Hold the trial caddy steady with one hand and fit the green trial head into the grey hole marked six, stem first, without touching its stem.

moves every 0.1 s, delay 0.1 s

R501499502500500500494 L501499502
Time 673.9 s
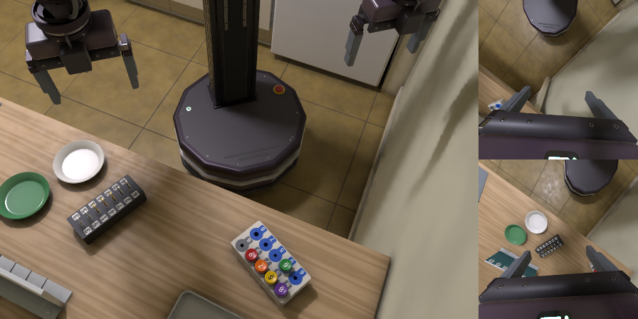C558 R444628359500600500596500527110e413550428 L562636388500600500596500527110e597555455

R501500503499500500500
R502502504498501499500
R505506506495501497500 L500500501
R507510509492502494500
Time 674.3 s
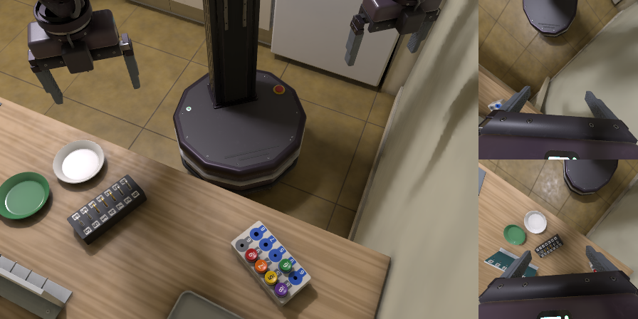C558 R445629360501600498596499527104e411550429 L563636388500600500596500527110e597554455

R510514512490503492493
R513517514488503491487 L500499502
R516519515486504490500
R518520515485505488493
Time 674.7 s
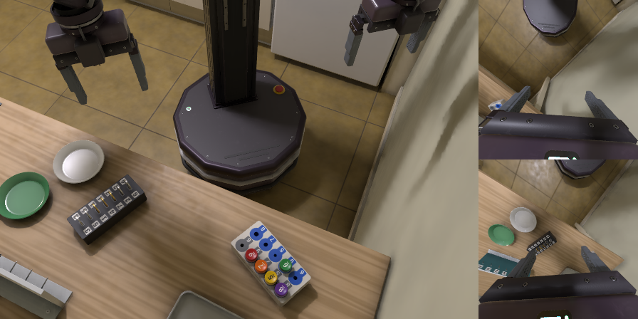C558 R449636365513597481597491523091e396560436 L562636388500600500596500527110e597555455

R519520513486505488500
R520519512486504488500
R521519510487504488500
R524519509487505488494
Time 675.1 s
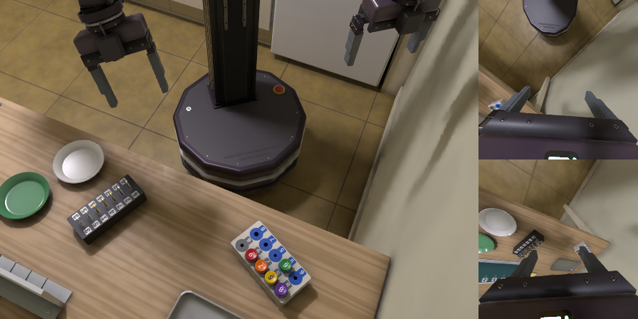C558 R458645370529587459595478520084e381585443 L562636388500600500596500527110e597555455

R526518505487505488500e500576512
R527517499487505488494e503558517
R528515493487505488500
R530512489487505487493
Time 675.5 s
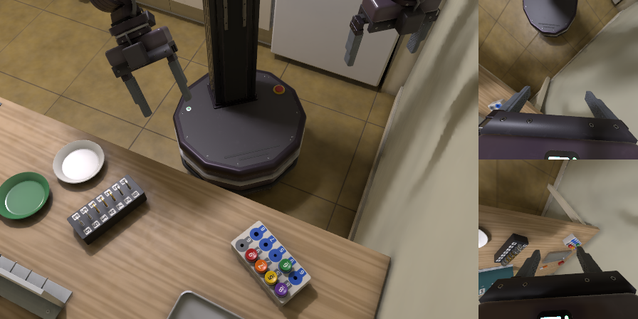C558 R469653370540571441591463518072e380617449 L562636388500600500596500527110e597555455

R530509483488506487500
R530507476489507488494
R530504471491507490500
R529502467493506492493
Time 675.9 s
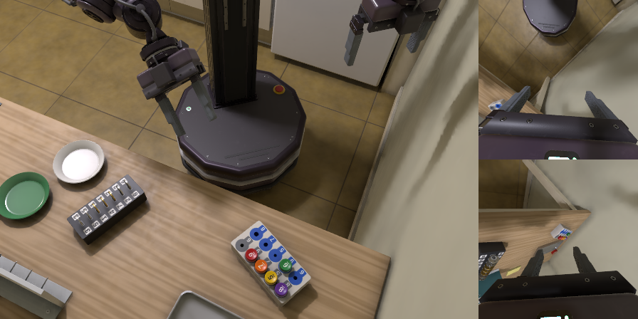C558 R483658361545552427585450516059e385634453 L562636388500600500596500527110e597555455

R528502464497506496500 L500500500499500500500
R527502463502506500494 L498501499498501501464
R526500463505506504500 L494503495496503502500
R523500465507506507500 L488505490492504503500
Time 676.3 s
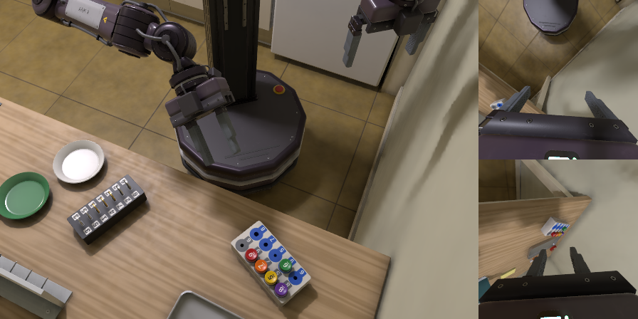C558 R495659345539549422584447508046e402650442 L561637387499600498597501526110e597555455

R519500468508505508500 L481507484489506504500
R516500473508504508493 L476509480486508504460
R514500476508504507500 L474510477484508504460
R513500478508504507500 L474511477483508504468e504510495
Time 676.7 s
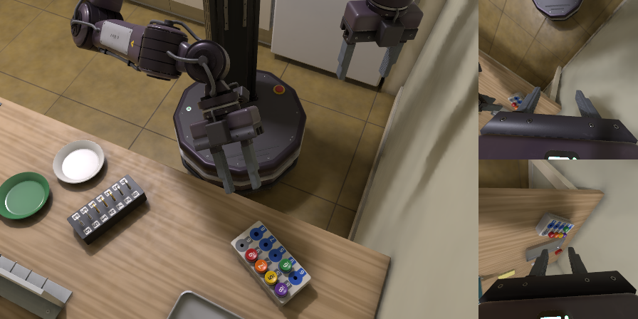C558 R503660331527562427590457496039e424655426 L553641379493598481598510515063e599558454

R513501478507504508500 L474512477483508504500e502510494
R512501479507504508494 L474512478483508503460
R512502480507504508500 L475512478482508503500
R512504480506504508500 L475513478482508502500
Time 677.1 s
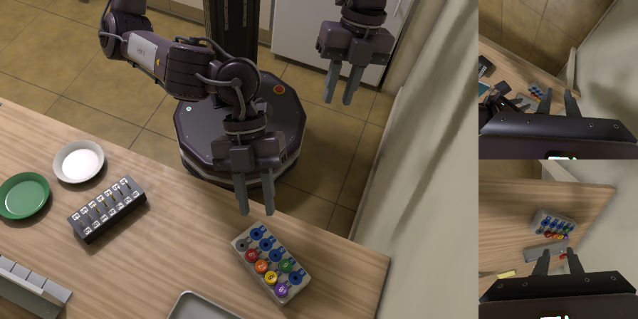C558 R509661321514573433594469486033e442650415 L541646368485590458599516500017e600563451

R512505481506504508500 L476515479482507501500
R511505483506503508500 L476516479482507501500e495516487
R510506486505503508500 L477517480482507501500e494517486
R509507488505503507500 L478517481482507500500e493521485
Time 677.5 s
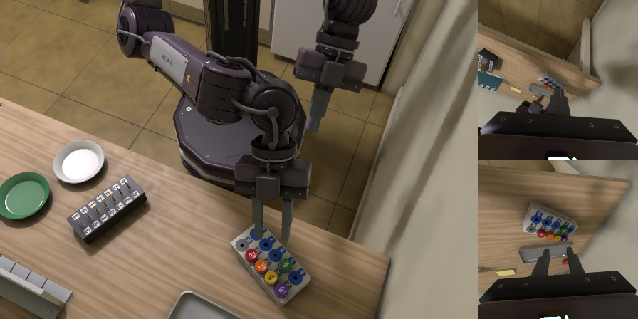C558 R515664312501580440596483479033e455640407 L531653358478575438597516484000e600570446

R509508490504502506500 L479519482482506500500e492525484
R508509493504502505500 L481521483481506500500e493531484
R507508495503502505500 L482522485481505499500e496538486
R506508497503501504500 L484523487481505499500e496547487
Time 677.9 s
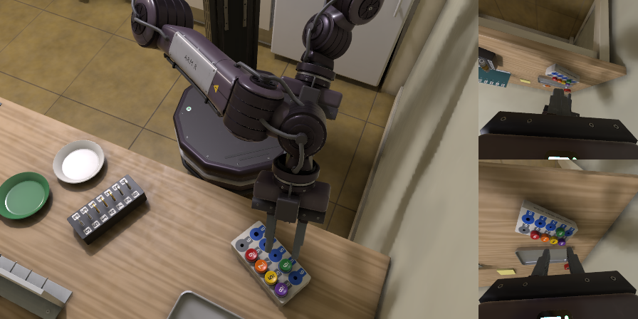C558 R519668307491584446596494474033e465630403 L522662349472556422596509472000e597580439

R504507499502501503500 L488522490484504499500e496543491
R503505501501501503500 L493518494487503499500e495536494
R501503503 L496511498491502499500e498525497
L499504500
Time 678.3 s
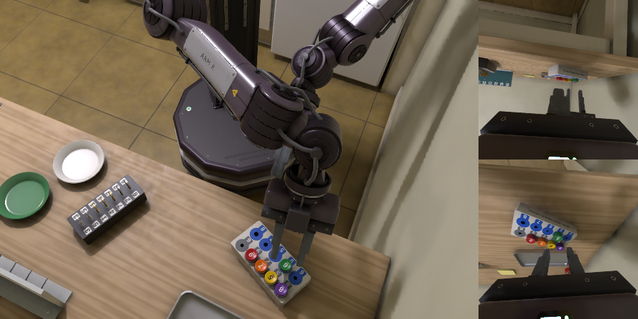C558 R521671306486585449596500473033e471624402 L517671345468539413594501466000e595597436

L499501501
R500498501500500500500
hold
hold
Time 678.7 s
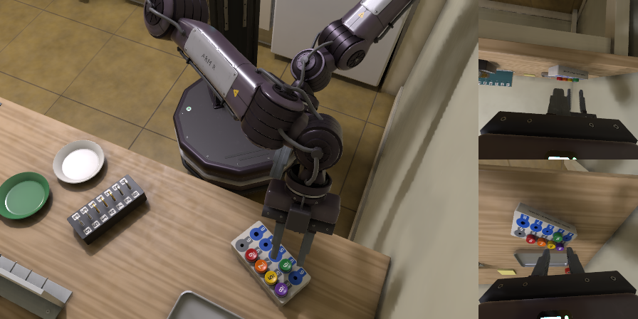C558 R521671306485585449596500473033e472624402 L517672345468537413594500466000e595599436

R499499503
hold
hold
R499499502 L499498502
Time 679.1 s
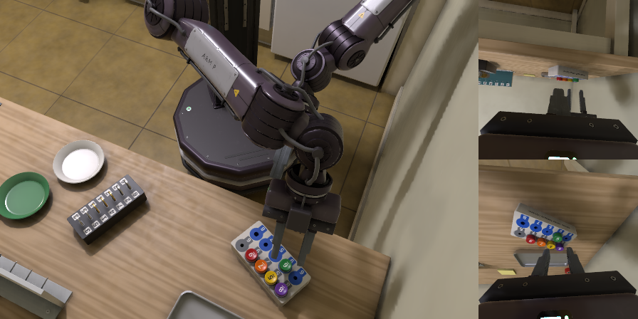C558 R521671307485585449596500472033e472624402 L517672345468537413594500466000e595599435

hold
hold
hold
R500501501
R500504501
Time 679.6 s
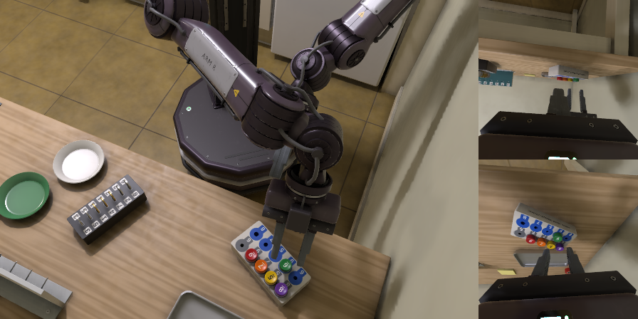C558 R521672306485585449596500472033e472624402 L517671345468537413594500466000e595599436

R499509501
R499513500
R500515501
R500513502500500500479
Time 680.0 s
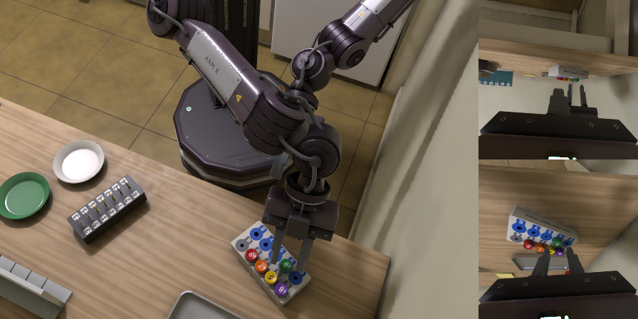C558 R521677305485585449596500472033e473624402 L517671345468537413594500466000e595599436

R499510503
R499506503
hold
hold
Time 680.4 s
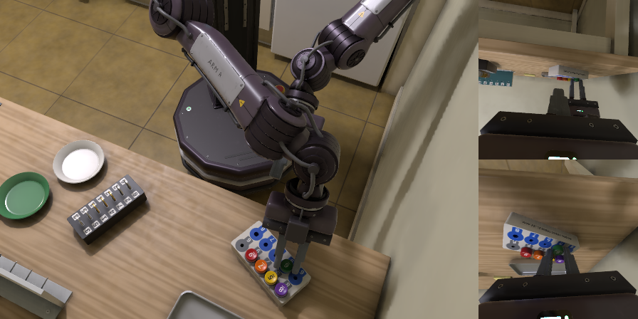C558 R521681306485585449596500472021e474625403 L517671345468537413594500466000e595599436

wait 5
R499498502
R499495502
R499490502
R499484502
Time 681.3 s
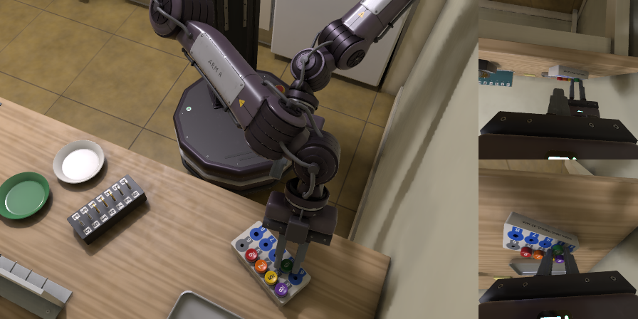C558 R521680306485585449596500472021e474624403 L517672345468537413594500466000e595599436

R498481503
R498481503500499500500e500490497
R496484504500495500500e493496497
R493486506500489500500
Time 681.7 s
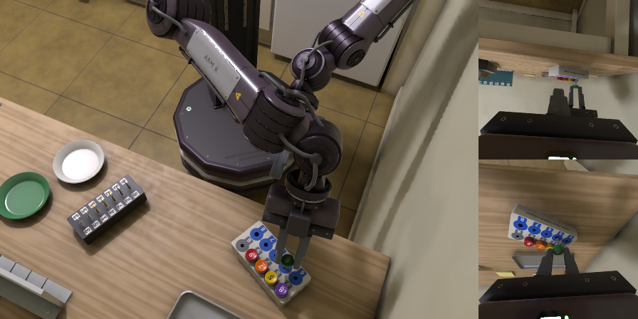C558 R521673306486585449596500473021e472623402 L517671345468537413594500466000e595599436

R485493509501479500500 L498500498
R479496512500471500500 L496499493
R475499513500466499500 L494499486
R475499514501464500500 L492499480
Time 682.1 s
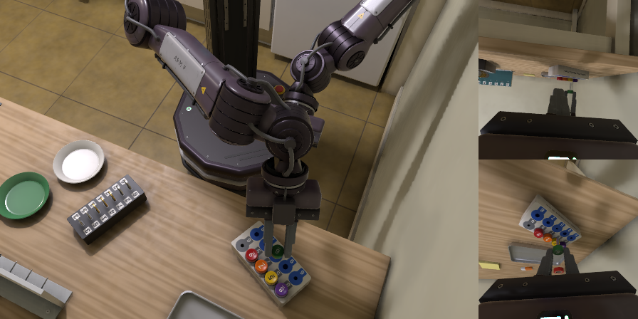C558 R515669309501584446600500503021e459631402 L516671343468537413594500466000e594600435

R477499514501465500500 L491499475
R480500513501467500500 L491499473e479509491
R485502511500475500500e480496500 L492502475e477509491
R490504507500485500500 L493504477e477511492
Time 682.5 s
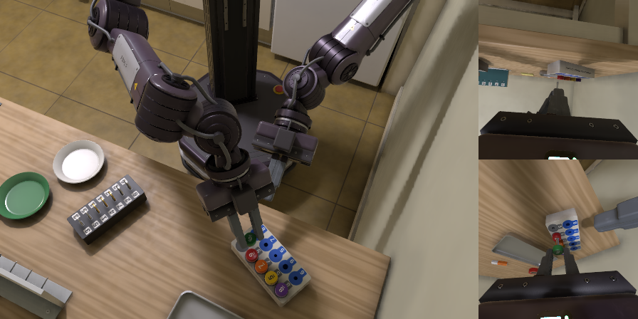C558 R506669313525585453588500547021e443635404 L513671334468537413594500466000e587603432

R496506504500493500500 L495507484
R500507503 L497512492
R501505502 L499513497
R500503502500500500500 L501514501
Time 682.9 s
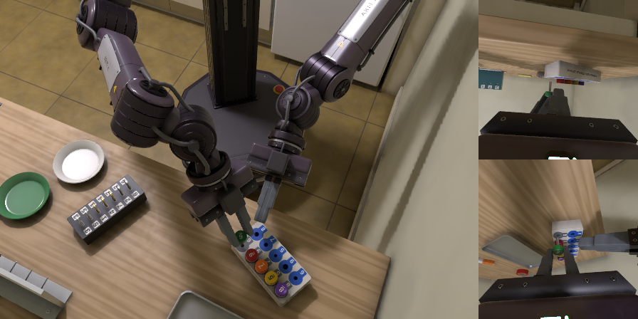C558 R502672315534585459577500564021e439635404 L509675324468538413594500466000e580607429

R500501502 L501510502
L500506502
L501503501
L501504501
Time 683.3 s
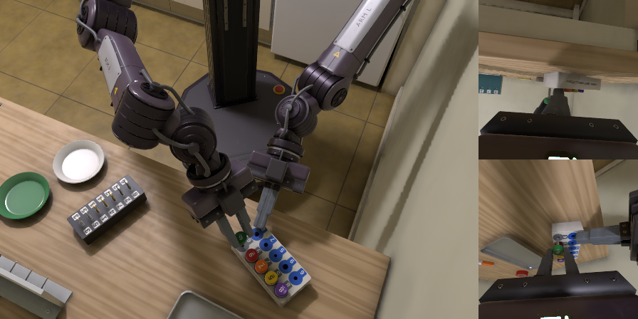C558 R502673316534585459577500564021e438635405 L509680324468537413594500466000e578611429

hold
hold
hold
hold
hold
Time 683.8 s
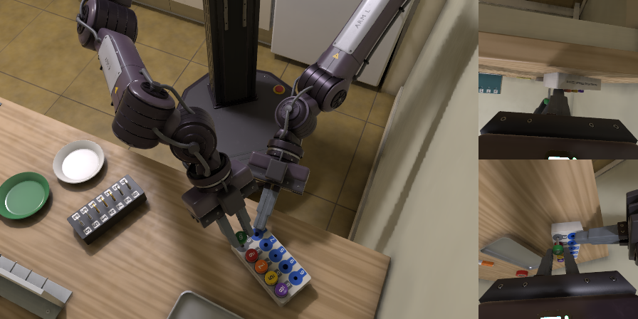C558 R502673316534585459577500564021e438635405 L509680323468536412594500466000e578612429

hold
R501498502
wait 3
R501500501
R502500500
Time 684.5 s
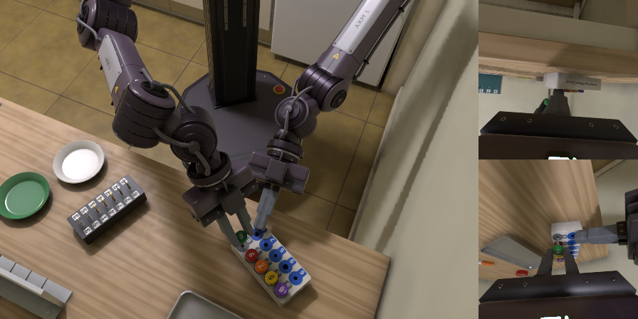C558 R502673316534585459577500564021e439635405 L509680323468536412594500466000e578612429

R503500500
hold
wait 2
R500500501
R500502501
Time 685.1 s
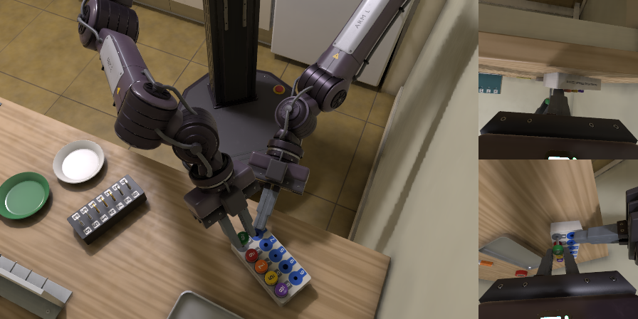C558 R503673315534585459577500564021e439635404 L509680323468536412594500466000e578612429

R500503502
R500504502
R501504501
R501505501
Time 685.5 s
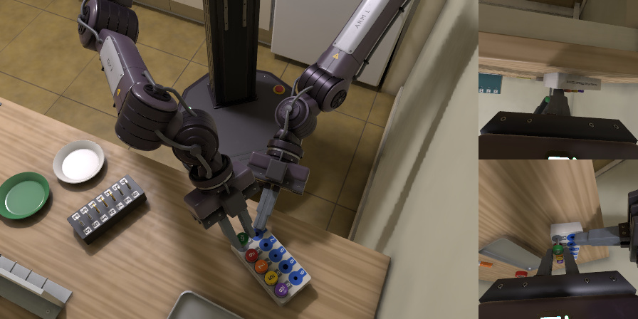C558 R503675315534585459577500564021e439636405 L509680323468536412594500466000e578612429

R501504501
R501504501
R501504502
R501504502
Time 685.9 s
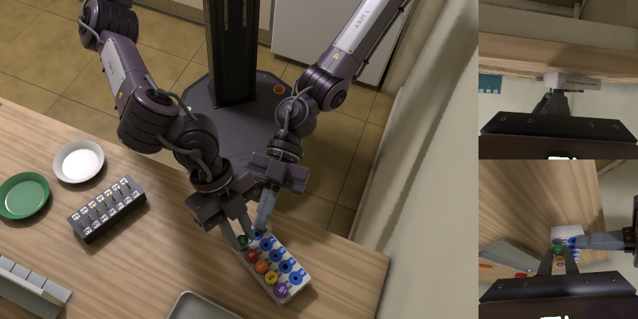C558 R503677315534585459577500564021e439636405 L509680323468536412594500466000e578612429

R501504502
R501504501
R500504501
R500504501
